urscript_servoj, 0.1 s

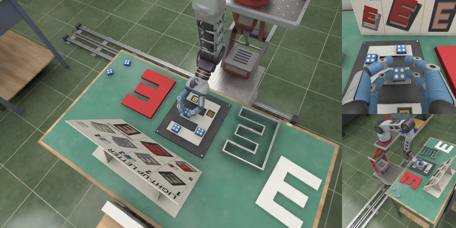R joints 3 65 130 -2 -66 89, 657 -18 54, 77 -1 -64, -1 -100 0, 23, tips 18 -20 146, 18 19 147, -18 21 147, -18 -20 147. Torso joints 615. Base. Camera 994 173 801, -35 -29 -89, -52 85 -7
servoj([0.0470, 1.1370, 2.2722, -0.0328, -1.1489, 1.5607])
rq_move(208)
set_thumb([0.018, -0.020, 0.146])
set_index([0.018, 0.019, 0.147])
set_middle([-0.018, 0.021, 0.147])
set_ring([-0.018, -0.020, 0.147])
set_torso([0.615])
set_base([0.000, 0.000, 0.0000])

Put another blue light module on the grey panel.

servoj([0.0470, 1.1531, 2.2619, -0.0327, -1.1549, 1.5605])
rq_move(207)
set_thumb([0.018, -0.020, 0.147])
set_index([0.018, 0.019, 0.146])
set_middle([-0.018, 0.010, 0.144])
set_ring([-0.018, -0.009, 0.143])
